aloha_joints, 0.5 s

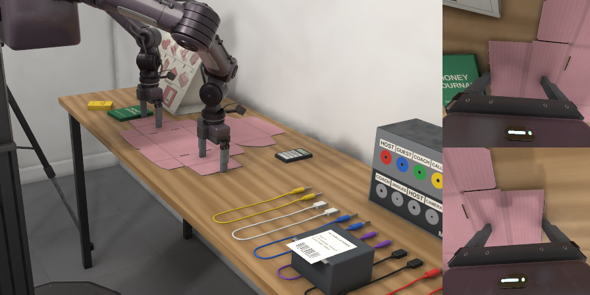R joints 66 41 -102 84 -58 -14 131, 456 -217 814, 0 2 -100, -1 -100 -2, 110. L joints 76 37 -117 84 -52 -7 137, 459 206 815, 0 -2 -100, -1 -100 2, 110. Torso joints 843. Base. Camera -318 -1491 1446, 50 79 -37, 85 -53 1
[1.322, 0.644, -2.050, 1.473, -0.907, -0.128, 2.394, 1.00, 1.152, 0.722, -1.789, 1.463, -1.019, -0.247, 2.279, 1.00, 0.843, 0.000, 0.000, 0.000]

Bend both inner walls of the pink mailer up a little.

[1.387, 0.498, -2.064, 1.482, -1.096, -0.193, 2.573, 1.00, 1.229, 0.578, -1.821, 1.466, -1.220, -0.336, 2.477, 1.00, 0.843, 0.000, 0.000, 0.000]
